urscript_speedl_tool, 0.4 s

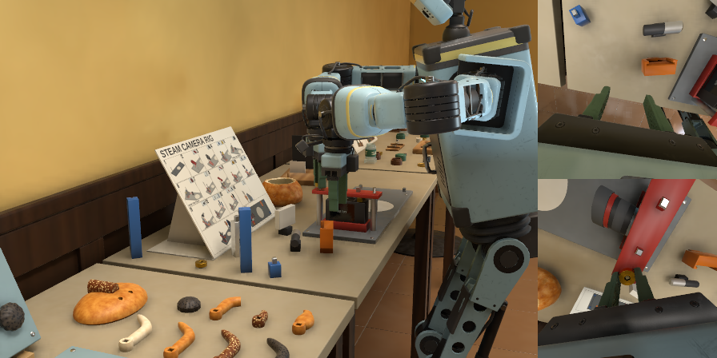R 135 392 1667, 0 100 0, 25 0 -97, 25. L 156 378 1402, 1 100 0, 38 0 92, 59. Base. Camera 1376, 0 22 97, 100 2 0

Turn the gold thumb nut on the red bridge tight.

speedl(in_tool([0.000, 0.001, 0.000, 0.00, 0.00, 2.12]), a=5) # right
rq_move(255) # right
speedl(in_tool([0.000, 0.000, 0.000, 0.00, 0.00, 0.00]), a=5) # left
rq_move(118) # left
set_base([0.000, 0.000, 0.000])
